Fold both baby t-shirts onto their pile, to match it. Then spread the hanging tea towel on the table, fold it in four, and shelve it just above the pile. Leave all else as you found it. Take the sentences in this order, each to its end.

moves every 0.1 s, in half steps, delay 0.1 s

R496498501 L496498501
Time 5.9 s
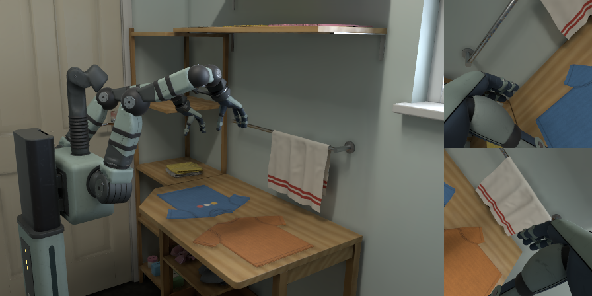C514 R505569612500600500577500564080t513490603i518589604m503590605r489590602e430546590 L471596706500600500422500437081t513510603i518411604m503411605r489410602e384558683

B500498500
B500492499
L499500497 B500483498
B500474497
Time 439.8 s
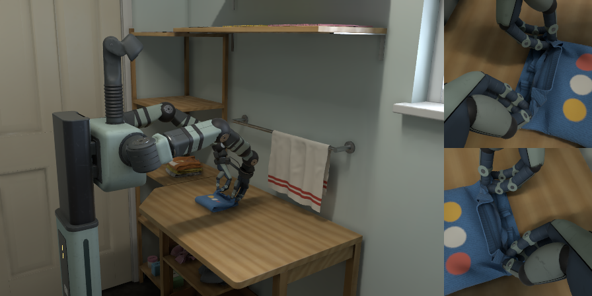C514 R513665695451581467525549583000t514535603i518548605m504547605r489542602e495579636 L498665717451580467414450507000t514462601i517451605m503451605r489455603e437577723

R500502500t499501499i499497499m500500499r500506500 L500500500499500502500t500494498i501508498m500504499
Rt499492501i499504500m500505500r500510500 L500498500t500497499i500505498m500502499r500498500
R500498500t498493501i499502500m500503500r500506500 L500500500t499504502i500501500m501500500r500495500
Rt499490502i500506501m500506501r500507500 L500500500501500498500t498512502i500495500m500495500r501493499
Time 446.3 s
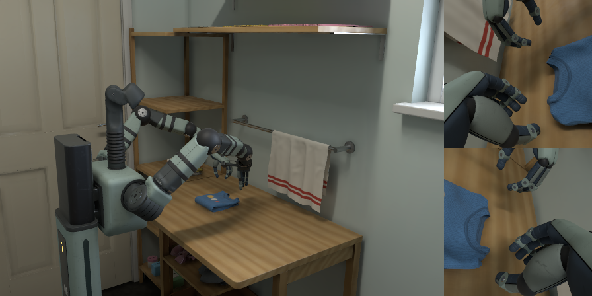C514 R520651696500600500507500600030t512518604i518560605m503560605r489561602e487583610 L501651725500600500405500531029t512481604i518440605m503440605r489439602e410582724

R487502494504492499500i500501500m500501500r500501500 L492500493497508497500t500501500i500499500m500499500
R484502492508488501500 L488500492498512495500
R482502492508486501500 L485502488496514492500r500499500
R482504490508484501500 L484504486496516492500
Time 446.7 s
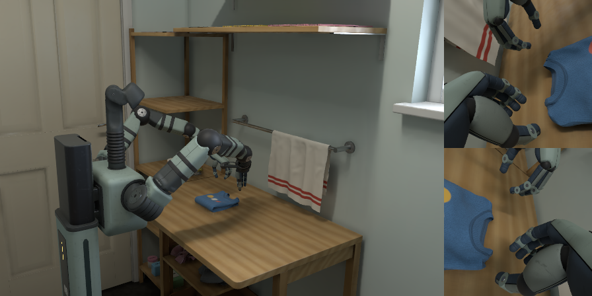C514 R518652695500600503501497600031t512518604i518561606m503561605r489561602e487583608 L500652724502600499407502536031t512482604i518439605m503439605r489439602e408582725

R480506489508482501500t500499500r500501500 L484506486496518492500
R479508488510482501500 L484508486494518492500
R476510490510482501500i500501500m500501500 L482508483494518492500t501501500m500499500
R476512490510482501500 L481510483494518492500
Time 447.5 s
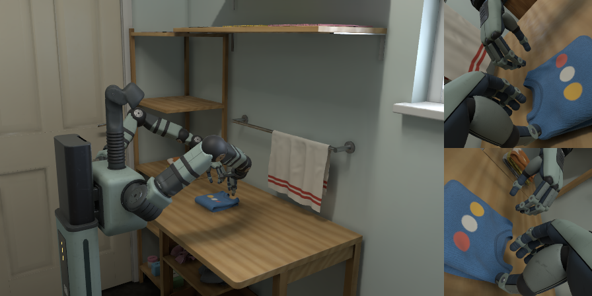C514 R510656691496599517476483596033t512517604i518562606m503562605r489562602e492587600 L494655717513599490420516558033t513483604i518438605m503438605r489438602e403586733

R480522491508484503500 L482526483494514492500
R484522492506488502500 L486526487496512494500
R487520495506490502500 L487522487495510496500
R491512497 L492512491497506497500
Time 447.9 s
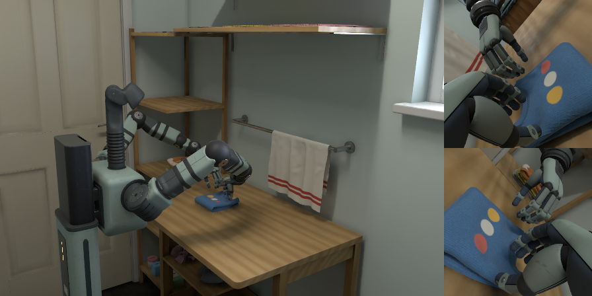C514 R506661690492597521466477591033t512517604i518562606m503562605r489562602e495591598 L491660714517597485428523565033t513483604i518438605m503438605r489437602e402589736

hold
hold
hold
L498500499
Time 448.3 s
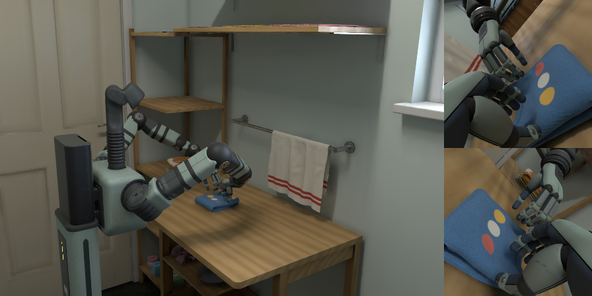C514 R505662689491597523464476590033t512517604i518562606m503562605r489562602e496592598 L490662713518597483430524567033t513483604i518438605m503438605r489437602e402590737

R500502500 L498504499
R498508499 L498510499
R498512499 L498512499
R499512497 L498510499
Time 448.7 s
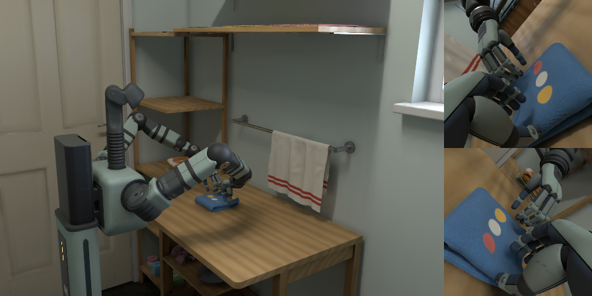C514 R505663690491597523464476590033t512517604i518562606m503562605r489562602e496592598 L490664713517597483430524567033t513483604i518438605m503438605r489437602e402591737

R499510497500498500500 L498510499
R499510497 L498510499
R498510499 L498510499
R498510499 L498510499
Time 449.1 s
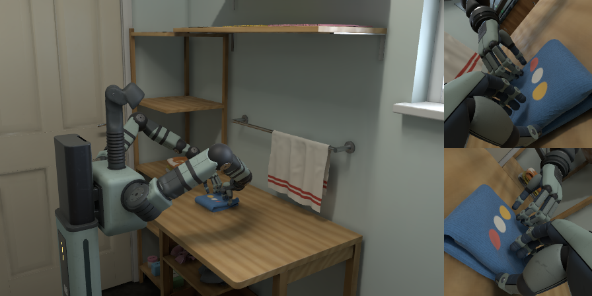C514 R506666689491597523463476590033t512517604i518562606m503562605r489562602e497593599 L490666713518597483430524567033t513483604i518438605m503438605r489437602e403592738

R498510499 L496512499
R499512497 L496512499
R499510497 L498510499
R498510499 L498510499502500501500
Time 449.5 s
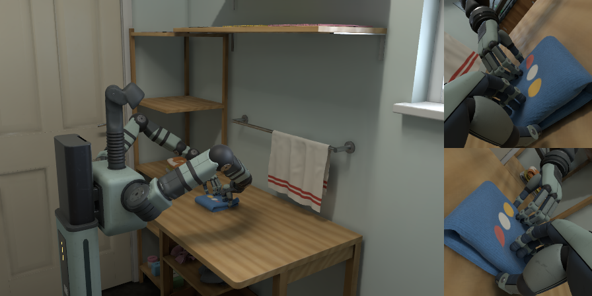C514 R506669689491597522463476590033t512517604i518562606m503562605r489562602e498594600 L490669713517597483430524567033t513483604i518438605m503438605r489437602e404593738

R498510499 L498510499
R498510499 L498510499
R499510497 L497510501
R499510497 L497512501
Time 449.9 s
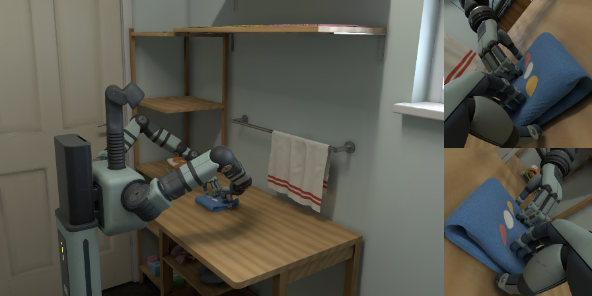C514 R506671689491597523463476590033t512517604i518563606m503562605r489562602e498595600 L490671713517597484430524567033t513483604i518438605m503438605r489437602e405594738

R498498499 L498498499
Ri500499500
hold
hold
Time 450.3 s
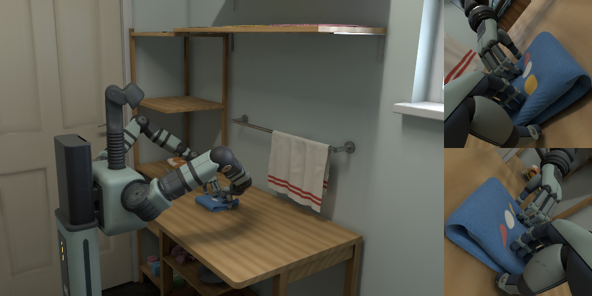C514 R506671689491597523463476590033t512517604i518562606m503562605r489562602e498596600 L489671713517597484430524567033t513483604i518437605m503438605r489437602e405594738

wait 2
Ri500499499
R501502498m500499500 L500500500
R500504500 L501504498
R498504499 L499506497
R498506499 L499504497
L500504500
